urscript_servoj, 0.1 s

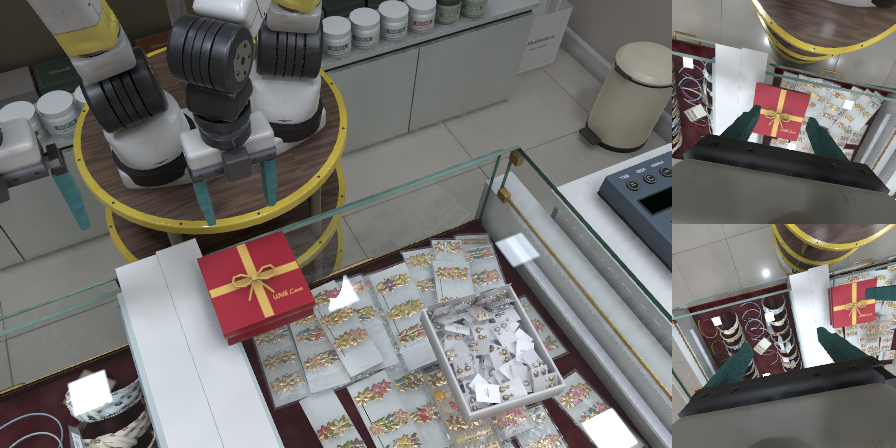R joints 2 2 -13 89 -9 87 -14, 469 -319 290, 0 0 -100, 0 100 0, 110. L joints -19 12 20 105 -12 70 42, 440 -64 178, 0 0 -100, 3 100 0, 79. Camera 1000 -177 861, -55 26 -79, 42 91 0
servoj([0.0327, 0.0299, -0.2184, 1.5454, -0.1490, 1.5269, -0.2481]) # right
rq_move(0) # right
servoj([-0.3377, 0.2063, 0.3447, 1.8355, -0.2072, 1.2186, 0.7348]) # left
rq_move(72) # left

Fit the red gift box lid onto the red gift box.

halt
